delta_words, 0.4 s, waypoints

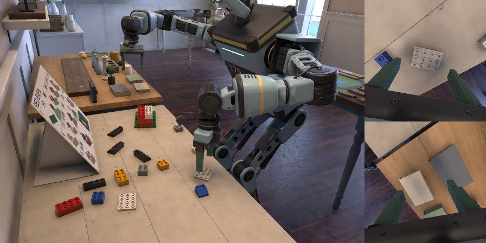R -239 382 1388, 0 100 -1, -99 0 -11, 77. L 86 501 751, 0 100 0, 40 0 91, 86. Base. Camera 561, 1 44 90, 100 -3 0

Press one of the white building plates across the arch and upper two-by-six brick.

R right 0 L down 6 away 1 tipaway 0 B500500500
